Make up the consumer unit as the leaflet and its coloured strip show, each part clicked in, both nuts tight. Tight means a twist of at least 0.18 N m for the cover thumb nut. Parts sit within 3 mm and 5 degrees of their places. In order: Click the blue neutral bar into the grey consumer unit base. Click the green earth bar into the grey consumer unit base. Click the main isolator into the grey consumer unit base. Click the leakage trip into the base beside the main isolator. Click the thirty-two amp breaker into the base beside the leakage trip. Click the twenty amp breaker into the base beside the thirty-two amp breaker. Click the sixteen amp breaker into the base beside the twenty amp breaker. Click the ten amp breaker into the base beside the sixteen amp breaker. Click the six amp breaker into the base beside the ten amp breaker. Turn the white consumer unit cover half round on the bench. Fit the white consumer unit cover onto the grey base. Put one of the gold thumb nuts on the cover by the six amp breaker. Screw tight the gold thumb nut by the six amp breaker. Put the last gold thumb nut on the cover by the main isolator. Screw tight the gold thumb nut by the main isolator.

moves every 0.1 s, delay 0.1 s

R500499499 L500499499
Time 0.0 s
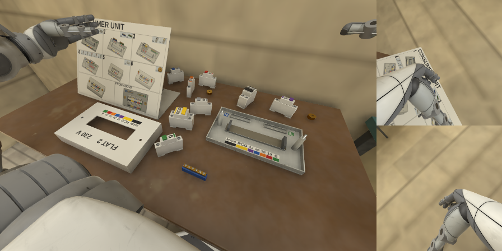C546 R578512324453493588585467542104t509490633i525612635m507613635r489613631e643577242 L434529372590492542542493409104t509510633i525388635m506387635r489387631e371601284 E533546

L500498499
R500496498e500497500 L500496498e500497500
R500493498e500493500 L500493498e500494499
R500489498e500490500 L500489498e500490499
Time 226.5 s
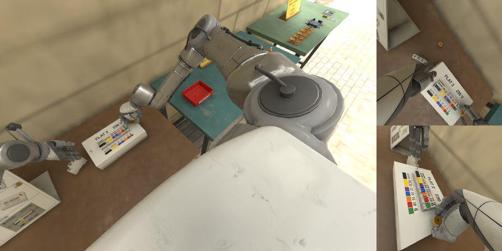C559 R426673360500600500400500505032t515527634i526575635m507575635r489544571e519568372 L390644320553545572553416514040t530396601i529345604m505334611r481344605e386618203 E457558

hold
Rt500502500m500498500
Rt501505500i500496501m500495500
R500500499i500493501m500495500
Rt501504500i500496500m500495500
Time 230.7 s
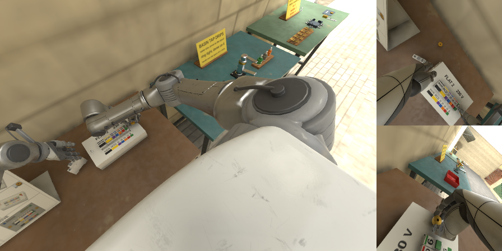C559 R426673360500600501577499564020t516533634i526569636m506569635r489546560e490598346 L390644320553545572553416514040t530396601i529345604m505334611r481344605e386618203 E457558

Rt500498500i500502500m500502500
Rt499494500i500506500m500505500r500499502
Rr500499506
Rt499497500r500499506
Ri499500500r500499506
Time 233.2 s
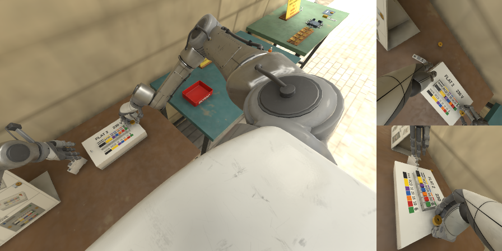C559 R426673360500600501400500505031t515527634i525575636m506574635r489544572e519568372 L390644320553545572553416514040t530396601i529345604m505334611r481344605e386618203 E457558

hold
Rt501504500i500496500m500498501
R500500500t501506500i500494500m500496501
Rt501506500i500494500m500495500
Rt501505500i500495500m500494500
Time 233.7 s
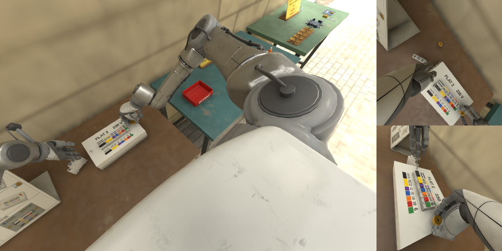C559 R426673360500600500400500505023t515532634i525571636m506571636r489544572e519568372 L390644320553545572553416514040t530396601i529345604m505334611r481344605e386618203 E457558

Rt500502499i500497499m500498499r500500499
R501499499t500507497i499496498m500498498r500500497
Rt501509497i499495498m500497498
Rt501509497r500500497
R501499499500502500500t500509498i499494499r500500497
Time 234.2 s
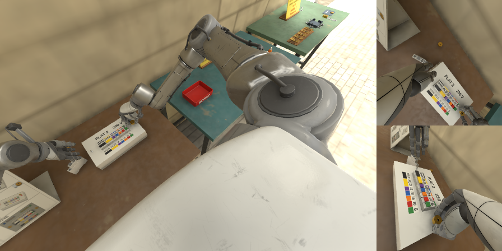C559 R426673360500600500400500505018t516534634i526569635m506569635r489544569e519569372 L390644320553545572553416514040t530396601i529345604m505334611r481344605e386618203 E457558

R501499499500509500500t500509498m500496499r500500497
R500499499500518500500t500509498i499493498r500500497
R500499499500528500500t500510497m500495498r500501497e502514497
R501499499500537500500t501513496i499492497r500501497e497517495
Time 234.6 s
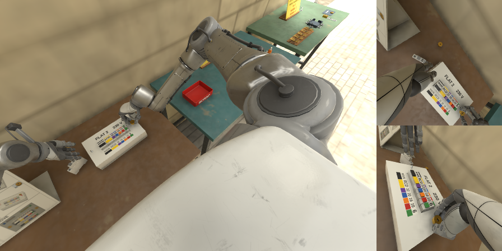C559 R426673360500600500402500519018t516534634i526569636m506568635r489544565e520571371 L390644320553545572553416514040t530396601i529345604m505334611r481344605e386618203 E457558

R500499499501545500500t501514496m500495498r500501497
R500499499501550500500t501514496e481524488
R500499499501552500500t501514496r500501498
R500499499501552500500t501514496i498492498e469525481
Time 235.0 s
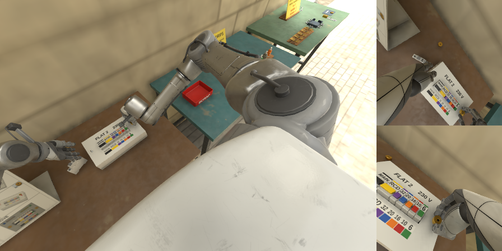C559 R426673360500600499433500574017t516534634i526568635m506567634r489545562e517579368 L390644320553545572553416514040t530396601i529345604m505334611r481344605e386618203 E457558

R500499499501552500500t501514495r500501499
R500499499501552499500t501514496e465523475
R500499500501553499500t501515496r500501500
R500499500501550499500t501514496e467519472
